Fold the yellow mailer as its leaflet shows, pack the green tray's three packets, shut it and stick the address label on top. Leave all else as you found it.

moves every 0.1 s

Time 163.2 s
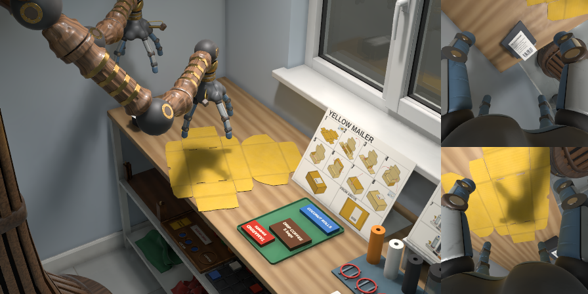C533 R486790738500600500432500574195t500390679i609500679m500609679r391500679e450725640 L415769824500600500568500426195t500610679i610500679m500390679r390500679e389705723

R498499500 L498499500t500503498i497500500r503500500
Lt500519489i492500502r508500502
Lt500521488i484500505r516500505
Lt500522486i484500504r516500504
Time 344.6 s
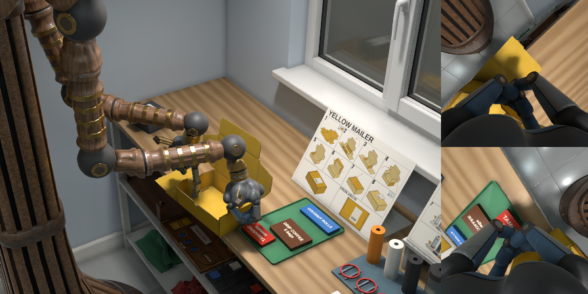C533 R522827635522594474441534573069t500522645i474498604m500611679r525512612e410749620 L460826712474591532443459571065t500479645i474502607m500394680r524488613e378745714

R495484506502500502500m499493503
R498469504501500501500t500512478m499494502
R501459503t500512478e500499502
R502455501500500501500e505500501 Lt500488479
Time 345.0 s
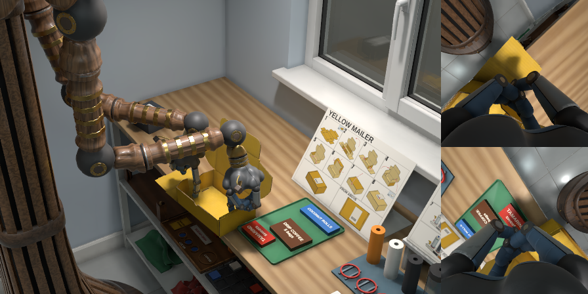C533 R522813637521595476440532573062t500522644i474498604m499604681r525512612e409748621 L460826712474591532443458571066t500479645i474502607m500394680r524488613e378745714

R507465496
R514484489 Lt500488479m495485493
R513497488t500512478
R507501493t500512478
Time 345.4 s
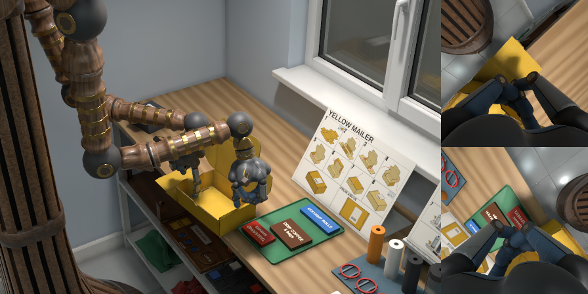C533 R526806633520595476440531573062t500522644i474498604m499604681r525512612e414749619 L460826712474591532443458571066t500479646i474502607m500394679r524488613e378745714

Lm495489496
Lt500488479m495493499
Lm495497500
Rt500512478 Lt500488479m495500501
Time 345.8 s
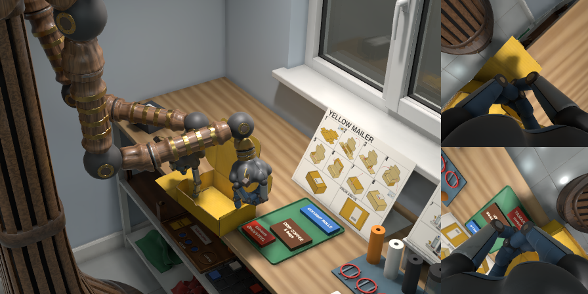C533 R527806633520595476440531573062t500522644i474498604m499604681r525512612e414749619 L460826712474591532443458571065t500479645i474502607m500395679r524488613e379745714

R499500501t500512478 Lm495501502
R500501501 Lm495503502
Lm495505503
Lt500488479m495503503
Rt500512478 Lt500488479m495502502
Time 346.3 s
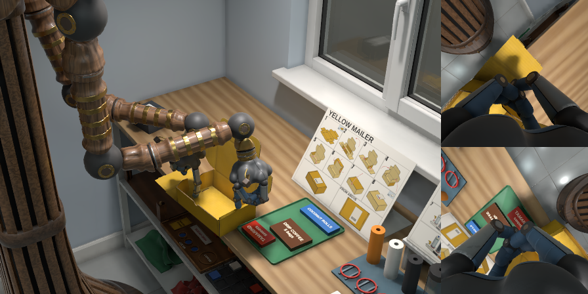C533 R527807633520595476440531573062t500522644i474498604m499604681r525512612e414749619 L460826711474591532443459571063t500479645i474502607m500397680r525488613e379745714

Rt500512478 Lt500488479m495500501
R498500501 Lm495494499
R496505503501501501500 Lm495490497
R495509506502501501500 Lm495487495
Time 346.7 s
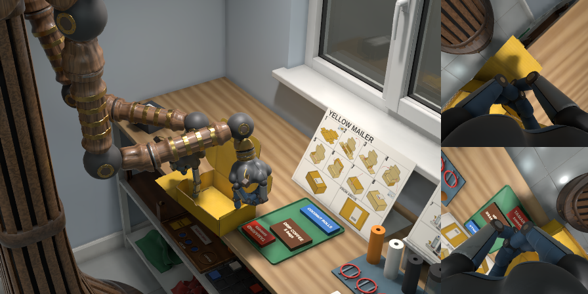C533 R526808633519595476440530574062t500522645i474498604m499604681r525512612e414749619 L460826711474591532443459571064t500479646i474502607m500396681r524488613e379745714

R496510505t500512478 Lt500488479m495485494
R497510502t500512478 Lt500488479m495485494
R499510501 Lt500488479m495485494
R499513501
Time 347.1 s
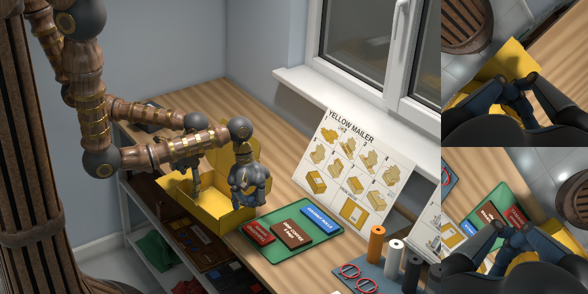C533 R525811635518596479440528575060t500522645i474498604m499602681r525512612e414749619 L459826712474591532443458571066t500479645i474502607m500393679r524488613e379745714

R499516501
R499517501 Lm496488495
R499516500 Lt500488478m496490496
Lt500488479m497491497
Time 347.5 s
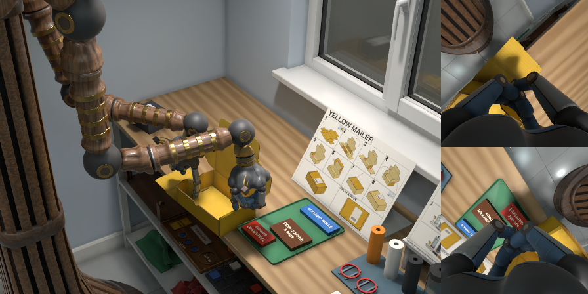C533 R524813635516597482439523576057t500522644i474498604m498599682r525512612e415749618 L459826712474591533442458570066t500479645i474502607m500393678r525488613e379745714

Lt500488479m497495499
R500512500 Lm497499501
Lm497502502
R499511500 Lm498504503
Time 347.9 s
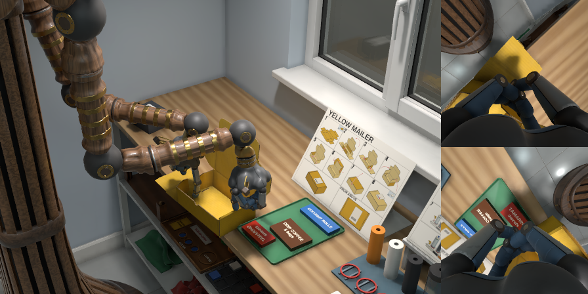C533 R525813635515597483439523576057t500522644i474498604m499599682r525512612e415749618 L460826712474591533442458570065t500479646i474502606m500395679r524488613e379745714

R499506499 Lt500488478m498505503
R500501499 Lt500488479m498505503
R500496499 Lt500488479m497504503
R499492500 Lm496502502
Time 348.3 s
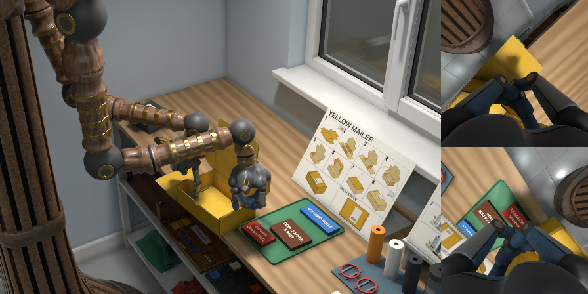C533 R525812635516597481439525575061t500522644i474498604m499603681r525512612e414749618 L460826711474591532442459570062t500479645i474502607m501397681r525488613e379745714

R497488501 Lm495499501
R496486501 Lm494494498
R497490500 Lm493490497
Lt500488479m493487495
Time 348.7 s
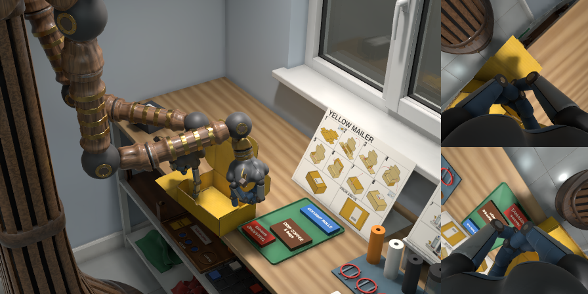C533 R524807635518596478440529575061t500522645i474498604m499603681r525512612e412749619 L460826712474591532442459571064t500479645i474502607m500396681r525488613e379745714

Lt500488478m493486494
Lm493485493
Lt500488478m494486494
Lt500488479m494490496
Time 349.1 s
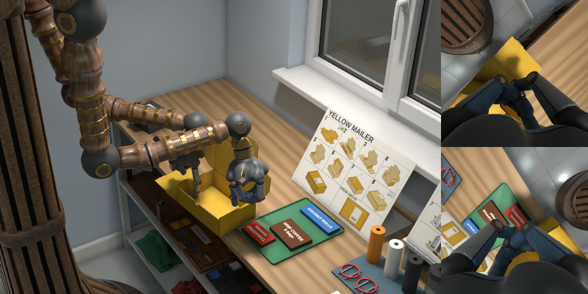C533 R524807635519596477440529575061t500522644i474498604m499603681r525512612e413749619 L459826712474591532443458571066t500479645i474502606m500394678r525488613e379745714

R500500500 Lm494495499
Lt500488479m495499501
R500500500 Lm495505503
Lm495506503
